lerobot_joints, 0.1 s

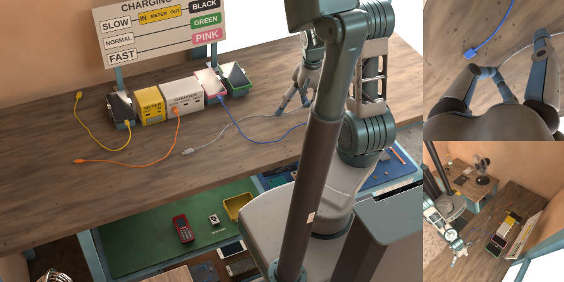R joints 60 -53 17 121 4 41 -12, 470 -202 35, 0 -6 -100, 100 4 0, 0, tips 0 -5 156, 104 0 153, 0 8 156, -113 0 147. Torso joints 583. Base. Camera -489 534 1123, 62 -26 -74, -38 -92 0
{"j1.pos": 59.7, "j2.pos": -53.1, "j3.pos": 16.8, "j4.pos": 121.3, "j5.pos": 4.3, "j6.pos": 41.3, "j7.pos": -12.0, "grip.pos": 0, "thumb_x.pos": 0.0, "thumb_y.pos": -5.1, "thumb_z.pos": 155.7, "index_x.pos": 103.8, "index_y.pos": 0.0, "index_z.pos": 152.8, "middle_x.pos": 0.0, "middle_y.pos": 7.8, "middle_z.pos": 156.0, "ring_x.pos": -113.1, "ring_y.pos": 0.0, "ring_z.pos": 147.4, "t1.pos": 582.6, "forward.pos": 0.0, "left.pos": 0.0, "turn_left.pos": 0.0}

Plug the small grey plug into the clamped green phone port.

{"j1.pos": 61.0, "j2.pos": -52.8, "j3.pos": 13.9, "j4.pos": 124.8, "j5.pos": 4.4, "j6.pos": 41.1, "j7.pos": -6.7, "grip.pos": 0, "thumb_x.pos": 0.0, "thumb_y.pos": 17.4, "thumb_z.pos": 139.2, "index_x.pos": 101.8, "index_y.pos": 0.0, "index_z.pos": 153.8, "middle_x.pos": 0.0, "middle_y.pos": -26.7, "middle_z.pos": 127.5, "ring_x.pos": -112.6, "ring_y.pos": 0.0, "ring_z.pos": 148.0, "t1.pos": 582.6, "forward.pos": 0.2, "left.pos": 0.0, "turn_left.pos": 0.0}
